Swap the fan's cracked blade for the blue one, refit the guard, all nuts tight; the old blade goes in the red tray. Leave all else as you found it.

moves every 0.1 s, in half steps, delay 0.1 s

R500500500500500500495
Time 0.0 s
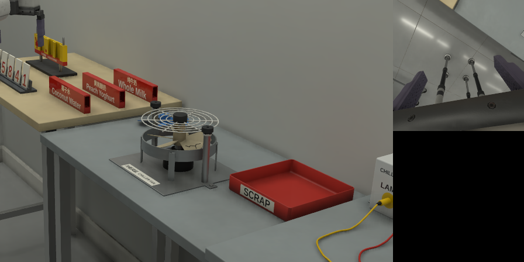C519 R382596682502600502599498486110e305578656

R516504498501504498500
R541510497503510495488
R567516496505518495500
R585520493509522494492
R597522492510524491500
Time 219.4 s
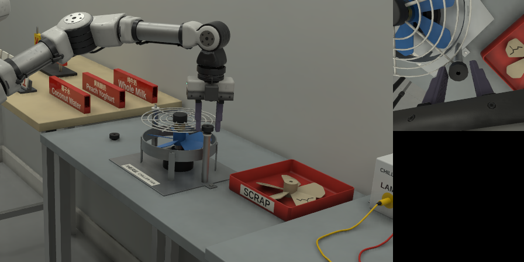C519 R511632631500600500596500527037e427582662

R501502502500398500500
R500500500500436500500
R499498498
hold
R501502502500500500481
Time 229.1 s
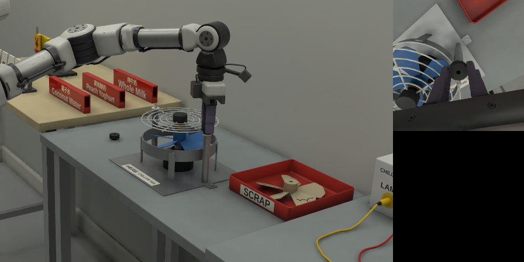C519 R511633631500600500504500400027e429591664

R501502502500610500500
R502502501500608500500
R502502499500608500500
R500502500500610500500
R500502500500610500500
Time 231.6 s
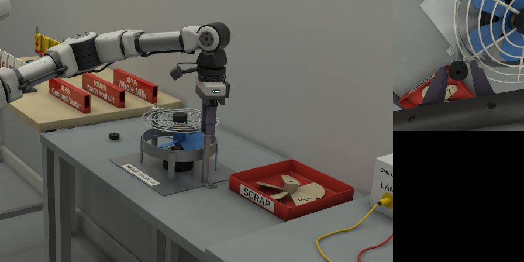C519 R511633631500600500459500591037e430594664

R500500500500396500500
R500500500500396500500
R500498500500396500500
R500498500500396500500
R500500500500396500500
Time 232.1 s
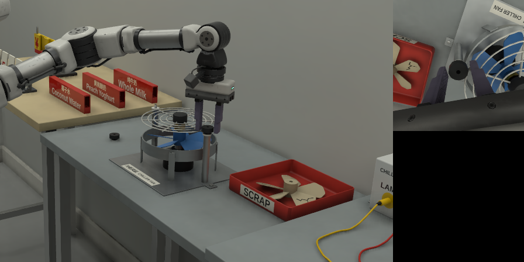C519 R511633631500600500401500517037e429590664

R500500500500396500500
R500500500500396500500
R502500499500396500500e494474493
R500500500500396500500
R500498500502396499500
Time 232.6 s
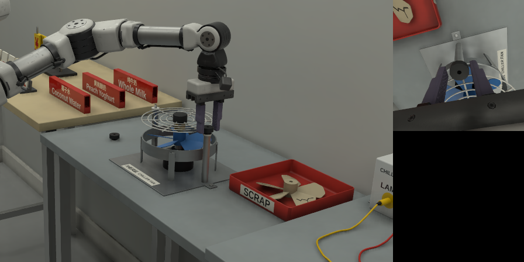C519 R511633631500600500431500428037e428585662

R500500500500396500500
R499500498499396498500
R500500500499396498500e499506504
R500500500500396500500
R501502502500396500500
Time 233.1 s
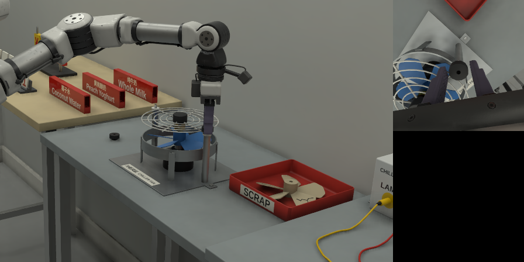C519 R511633631500600500522500402037e427583662

R500498500500396500500e500498500
R499498498500396500500e503510503
R500502500500396500500
R500500500500396500500e500500500
R500498500500396500500e501506502
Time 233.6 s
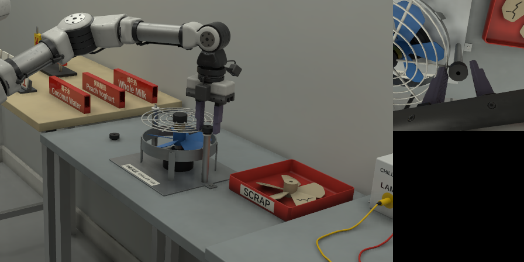C519 R511633631500600500593500463037e427583662

R500500500500396500500
R500502500500396500500e497492497
R500500500500396500500e499506502
R500500500500396500500
R500500500500402500500
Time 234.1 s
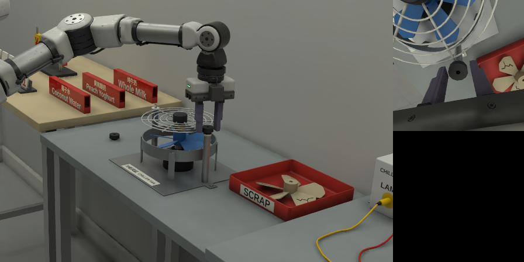C519 R511633631500600500582500557037e427583662

R500498500500440500500
R500500500500478500500
hold
R500500500500500500481
hold
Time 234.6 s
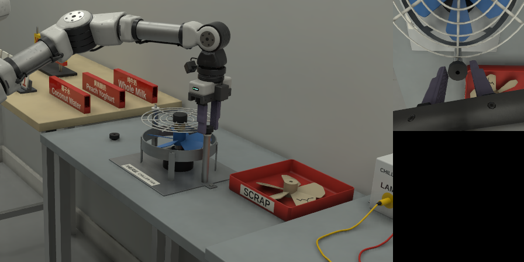C519 R511633631500600500564500577037e427581661

hold
hold
R502500501500508500500
R501500502500544500500
R501500502500582500500
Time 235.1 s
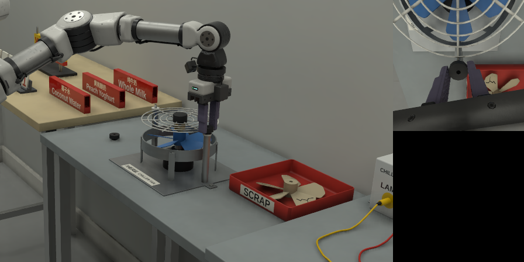C519 R511633631500600500574500568029e427582662

R501500502500602500500
R501502502500604500500
R501502502500604500500
R501502502500604500500
R501502502500604500500
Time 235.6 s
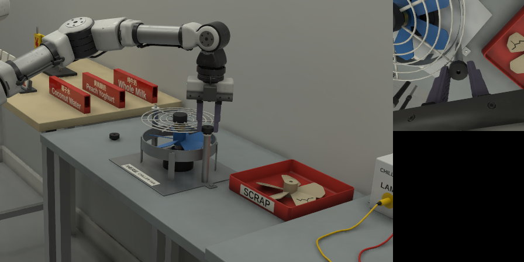C519 R511633631500600500598500478029e428586663

R501502502500604500500
R501502502500604500500
R501502502500604500500
R501502502500604500500
R501502502500604500500
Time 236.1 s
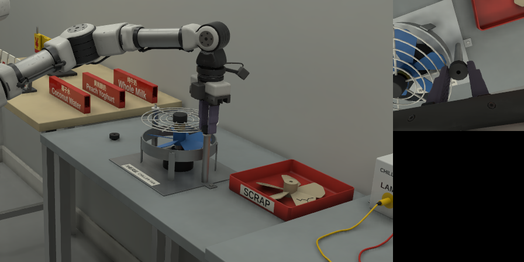C519 R511633631500600500536500407029e429590664

R501502502500604500500e507520502
R501502502500604500500
R501502502500604500500
R501502502500606500500
R500502500500604500500
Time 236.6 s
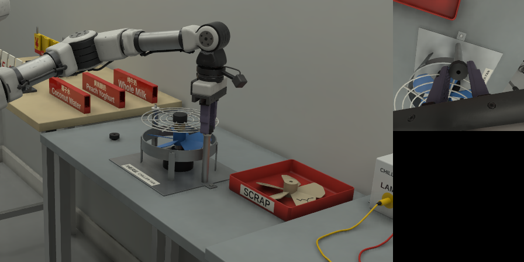C519 R511633631500600500443500418029e430594664

R500502500500604500500
R501502502500604500500e498488499
R501502502500604500500
R501502502500604500500
R500502500500604500500
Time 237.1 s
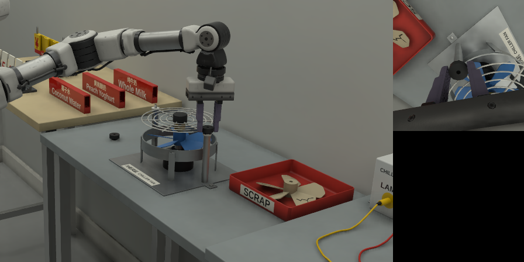C519 R511633631500600500400500502029e430594664

R500502500500604500500
R500502500500602500500
R501502502500590500500e498486499
R500502500500574500500
R500502500500556500500
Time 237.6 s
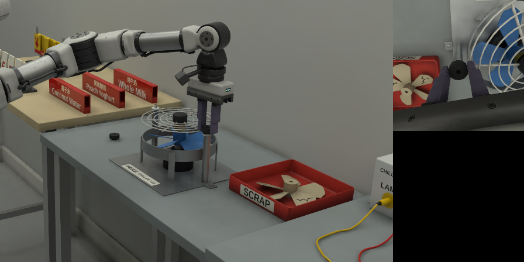C519 R511633631500600500436500576028e430594664

R500502500500540500500
R500502500500524500500
hold
hold
R500502500500502500519
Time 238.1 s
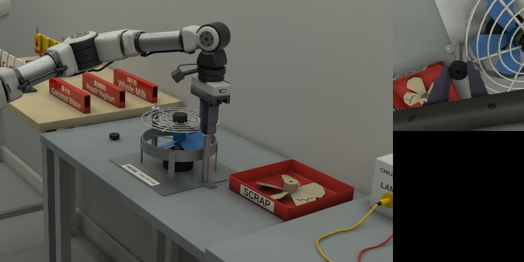C519 R511633631500600500451500587027e430594664

hold
hold
hold
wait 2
R500494500
R500474500502498499500
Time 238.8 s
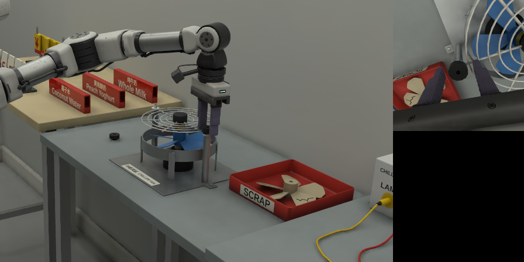C519 R511633631500600500451500587046e430594664

R498452501502494499500
R490434509503482497500
R481428522505470495500
R466438536505466495500
R455452548504466493500
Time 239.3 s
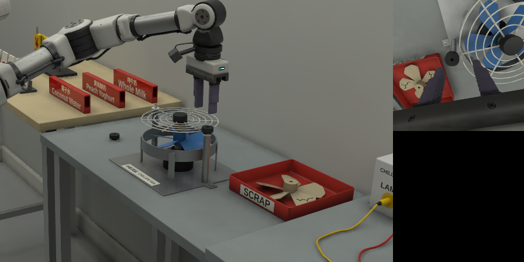C519 R506617636503600504435499576046e425585665

R447470556506464492500
R444486561506464492500
R442498561504466493500
R440504562502466493500
R442510561504466493500
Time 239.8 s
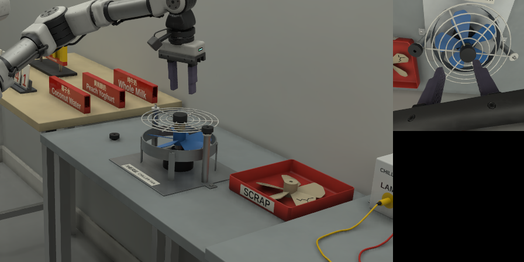C519 R491613652508599510414502551046e406581677

R442516561504466491500
R442520559502466491500
R442522559502466491500
R443524559504466491500
R445528558503466489500
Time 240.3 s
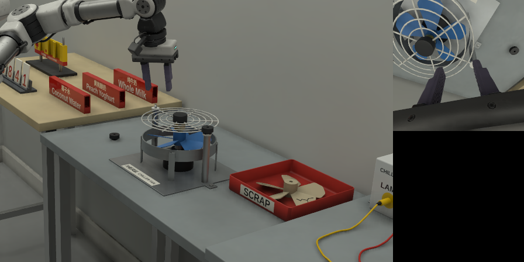C519 R475619668513598517403510521046e385583685

R445532558501466489500
R445534558501466487500
R447536556501466487500
R446538554501466487500
R448540553499466488500
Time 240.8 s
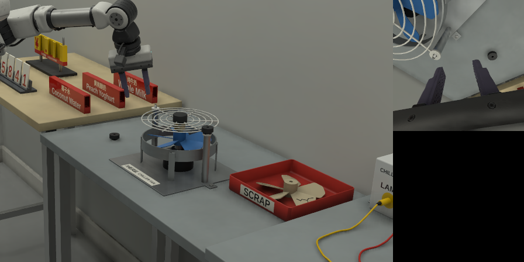C519 R460628683518595523403521489046e364589689

R448542553499468488500
R450546553501468487500
R453552550500466485500
R456556545500468485500
R461558540498470486500
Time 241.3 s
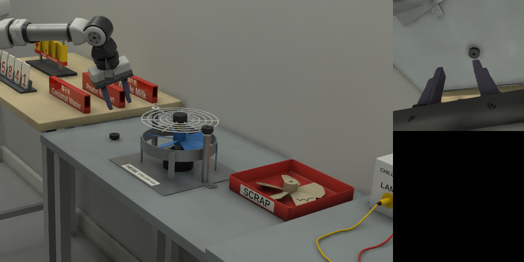C519 R446641696523593529414533461046e345598689

R472554528499474488500
R486546516499480490500
R496526507
hold
hold
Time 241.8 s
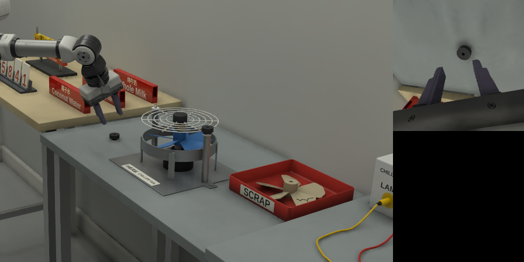C519 R443651700525591532424539448046e339604688

hold
R502510501492506508500
R504520505484512519500
R506524509481514522500
R506522507481516522500
R504522505481516520500
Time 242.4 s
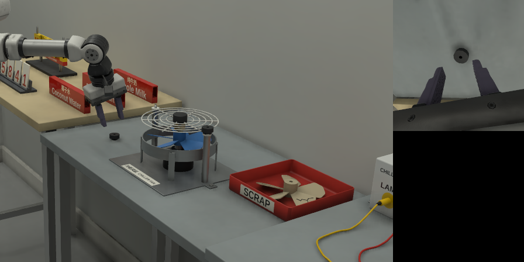C519 R444655702516597520416523452046e347604690

R504524505481516520497
R503526503480516518497
R502526499482516517500
R500530500489510511500
R500532500
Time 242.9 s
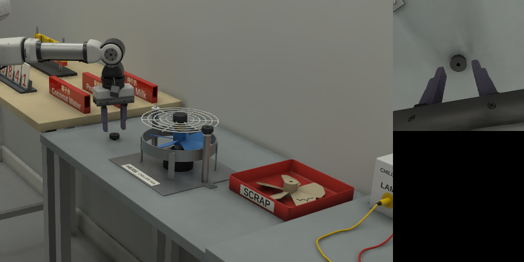C519 R444661702500600501407501463043e356607693

R498526501
R500516500
hold
R500502500
R500500500500500500475
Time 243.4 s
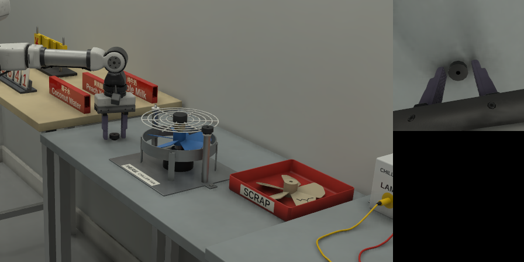C519 R444666702500600500407500463043e356609693

hold
hold
hold
hold
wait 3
R500486500500496500500
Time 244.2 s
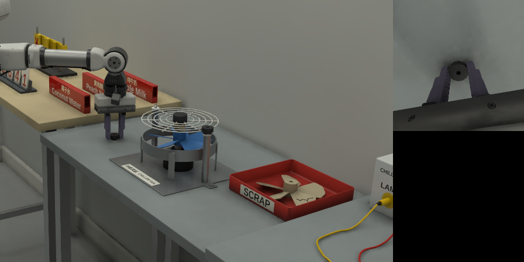C519 R444666702500600500407500463028e356609693

R503472497500490500500
R511462493500478500500e508488500
R515458488500468500500
R521458484500466500500
R522458484502464499500
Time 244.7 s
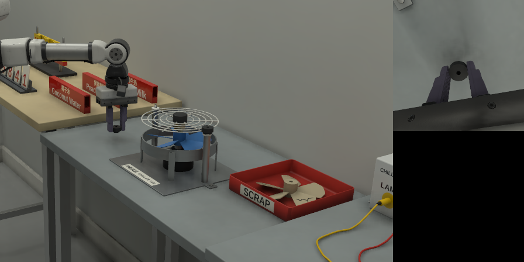C519 R447658700500600500415500447028e359604693

R524460481500464500500
R524460481500464500500
R525460479500464500500
R525462479500464500500
R525464479499464498500
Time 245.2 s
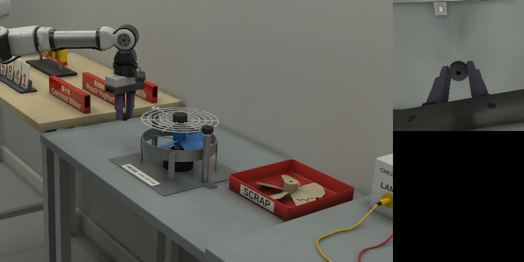C519 R453647695500600500438500421028e366597692

R527462478499464498500
R527462478500464500500
R527464478500464500500
R529466478500464500500
R529466478500464500500
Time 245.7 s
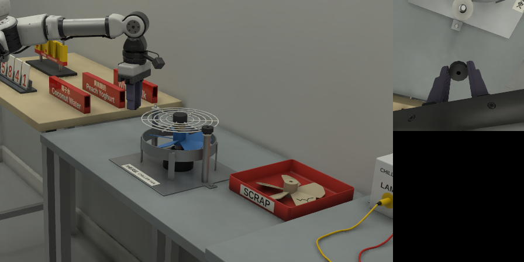C519 R461637689500600500469500405028e373590689

R529466478500464500500
R529466478500464500500
R531468475500464500500
R532472475500464500500
R532478473500466500500
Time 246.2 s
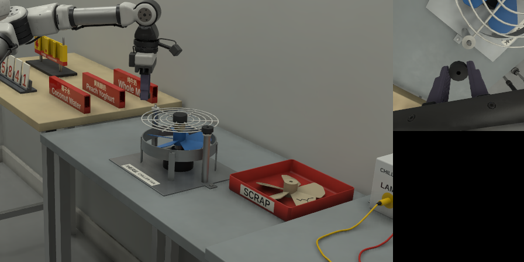C519 R469628683500600500503500400028e382583686

R532486475500468500500
R524504481499472498500
R514520490501480498500
R505524496500490500500
R502520499
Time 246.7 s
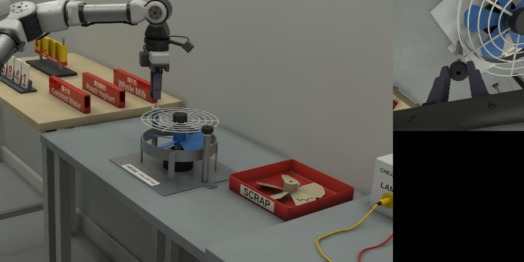C519 R475628678500600500527500404028e387581684

R500516500
R498514501
hold
R500506500
hold
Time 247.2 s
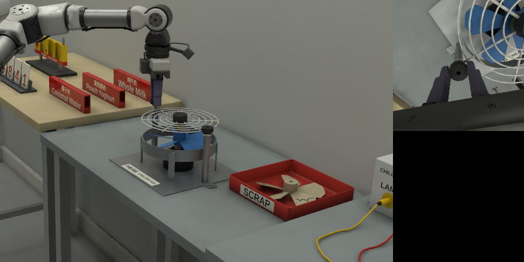C519 R475632678500600500528500404028e387583685

hold
R500502500
R500504500500506500500
R500504500500542500500
R500502500500580500500
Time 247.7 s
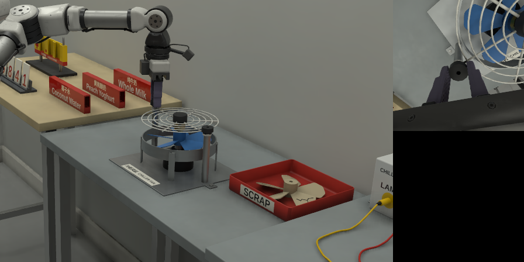C519 R475632678500600500515500401027e387584685

R500502500500596500500
R500502500500600500500
R500502500500602500500
R500502500500602500500
R500502500500600500500
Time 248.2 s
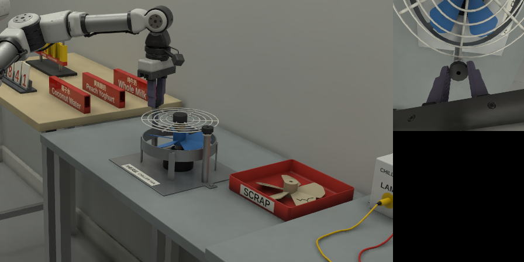C519 R475632678500600500430500429027e388590687

R499502498500600500500
R499502498500600500500
R499502498499602498500e499506502
R500502500499602498500e496494499
R498502501500600500500
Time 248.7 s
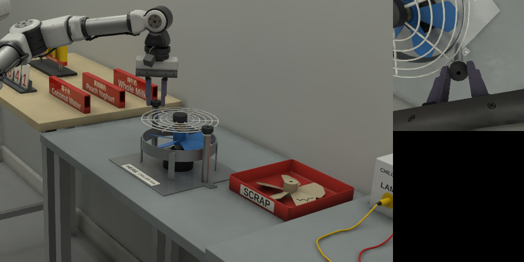C519 R475632678500600500401500515027e388592688

R498502501500600500500
R498502501500600500500e496500501
R498502501500600500500e498490499
R498502501501600502500
R498502501501602502500
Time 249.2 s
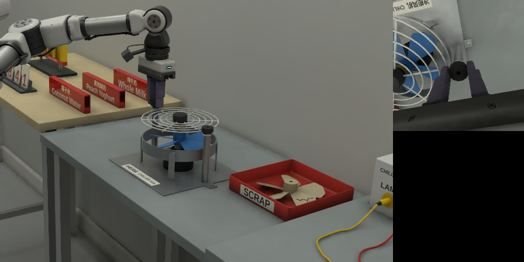C519 R475632678500600500454500589027e388593688

R498502501500594500510
R500502500500558500500
hold
R500502500500504500500
hold
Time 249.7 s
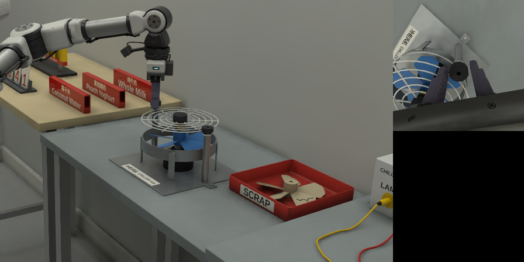C519 R475633678500600500498500600037e389596689

hold
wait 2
R500500500500454500500
R500500500500410500500
R500500500500394500500
R500498500500392500500
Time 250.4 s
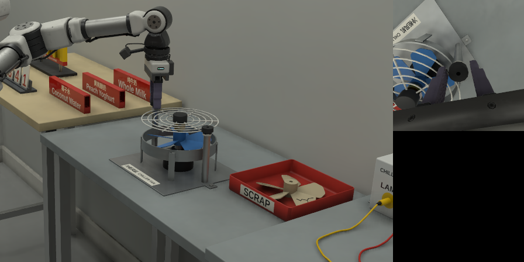C519 R475633678500600500457500590037e388593688

R500498500500392500500
R500500500500392500500
R501500502500392500500e494472491
R501500502499392498500
R500498500499392498500
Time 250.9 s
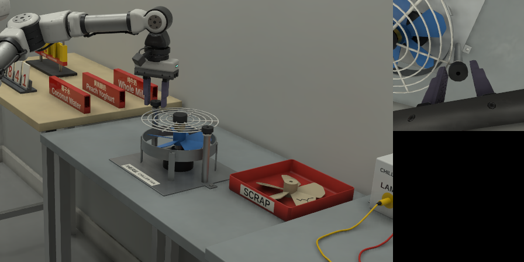C519 R475633678500600500401500511037e387586686

R500498500500392500500
R500500500500392500500e499488496
R500500500500392500500e500500500
R500500500500392500500
R502500499500392500500e501504502
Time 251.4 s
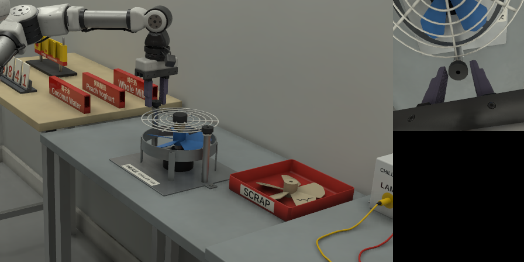C519 R475632678500600500439500421037e387582685

R500500500499394498500
R500502500499394498500e498500501
R500500500500392500500e501506502
R500498500500392500500
R500500500500392500500e500500500
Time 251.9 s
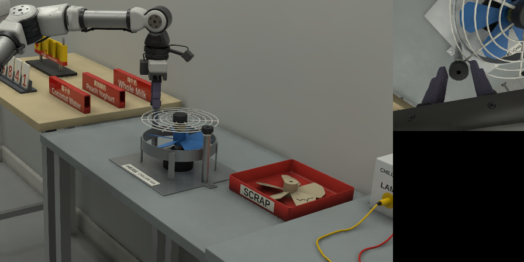C519 R475632678500600500534500406037e386582685

R500500500500392500500e502506501
R502500499500392500500
R500500500500392500500e500502500
R500498500500392500500
R500500500500392500500e499496498
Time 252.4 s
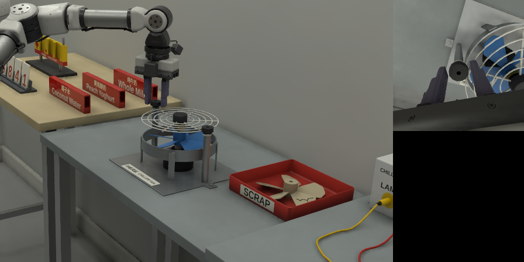C519 R475632678500600500598500479037e387583685

R500500500500392500500e501506504
R500500500500392500500
R500500500500392500500
R500498500500400500500e497478490
R500498500500438500500
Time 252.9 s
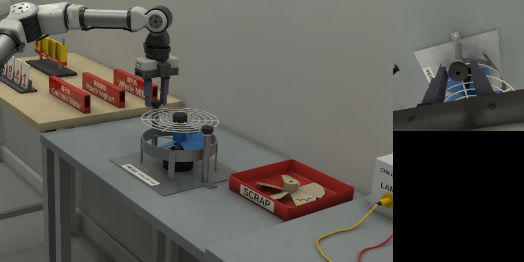C519 R475632678500600500570500572037e386580684

R500500500500478500500
R500500500
R500500500500500500481
hold
hold
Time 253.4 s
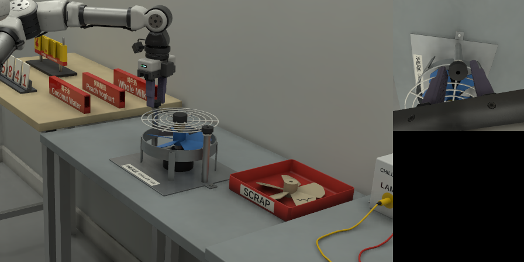C519 R475632678500600500555500584037e386579683

hold
hold
hold
R501500502500508500500
R500500500500546500500
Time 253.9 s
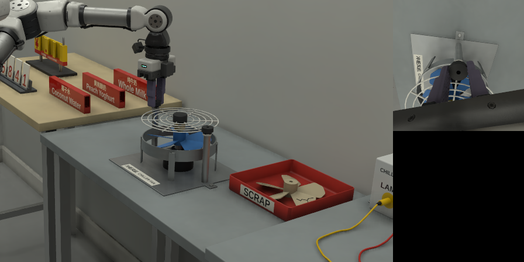C519 R475632678500600500557500582028e386579683

R500500500500586500500
R500500500500604500500
R500500500500606500500
R500500500500608500500
R500502500500608500500
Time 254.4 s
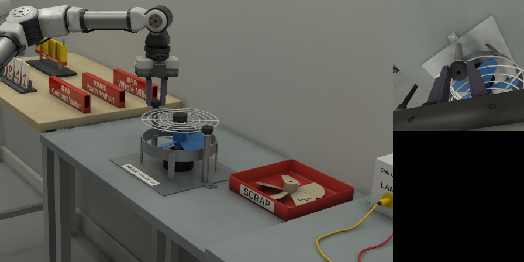C519 R475632678500600500600500505027e387585686

R500502500500608500500
R500502500500608500500e506530509
R500502500500608500500
R500502500500608500500
R500502500500608500500
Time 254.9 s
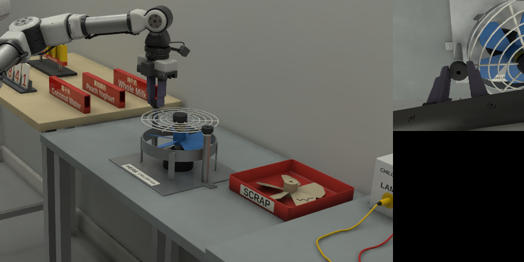C519 R475632678500600500557500418027e389592688

R500502500500608500500e500498500
R498502501500608500500
R498502501500608500500
R498502501501608502500e504508501
R498502501501608502500e499488496
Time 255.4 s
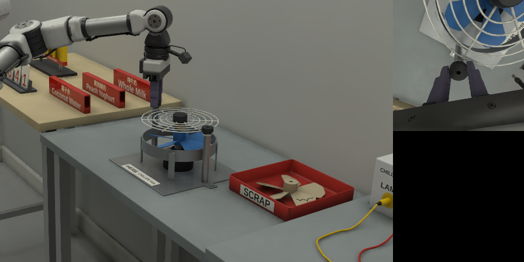C519 R475632678500600500460500408027e389594688

R498502501500608500500
R498502501501608502500
R499502502501608502500e502498499
R501502502500608500500e495486497
R501502502500606500500
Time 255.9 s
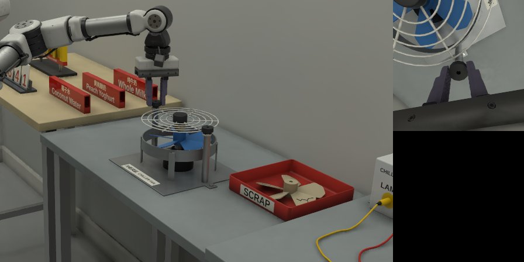C519 R475632678500600500401500485027e388592688

R501502502500606500500
R501502502500608500500e502498499
R501502502500608500500e499490498
R501502502500608500500
R501502502500608500500
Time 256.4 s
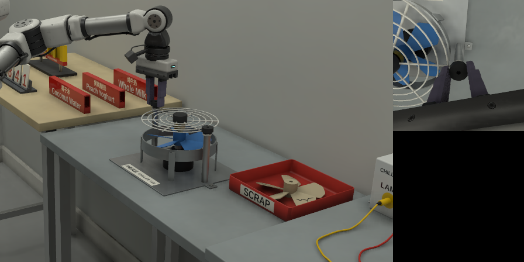C519 R475632678500600499435501576027e389593688

R501502502502608499500
R501502502502600499510
R500502500500564500500
hold
hold
